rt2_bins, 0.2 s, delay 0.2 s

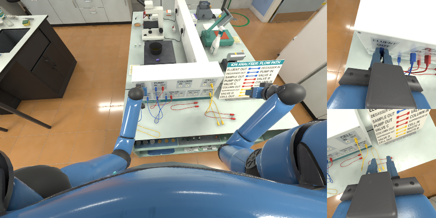R 456 -496 1156, 61 -17 -77, -20 -98 5, 30. L 645 106 1004, 71 0 -70, -1 -100 0, 13. Base. Camera 98 -5 1669, 50 -4 -87, -8 -100 0

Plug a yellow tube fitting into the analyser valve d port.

0 128 129 109 155 138 82 175 110 139 144 131 132 123 172 128 128 128
